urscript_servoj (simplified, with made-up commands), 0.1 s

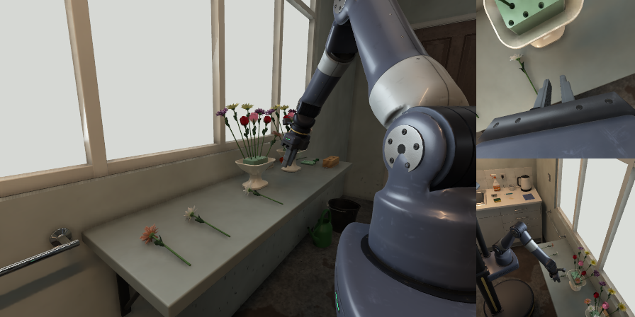R joints 64 44 81 19 41 -53, 347 -468 128, 31 -13 -94, -40 -91 -1, 20. Torso joints 539. Base. Camera 205 390 324, 36 -91 -21, -93 -37 0
servoj([1.1097, 0.7693, 1.4155, 0.3378, 0.7198, -0.9212])
rq_move(209)
set_torso([0.539])
set_base([0.000, 0.000, 0.0000])

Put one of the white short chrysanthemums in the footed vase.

servoj([1.0202, 0.7702, 1.4287, 0.0915, 0.7426, -0.6852])
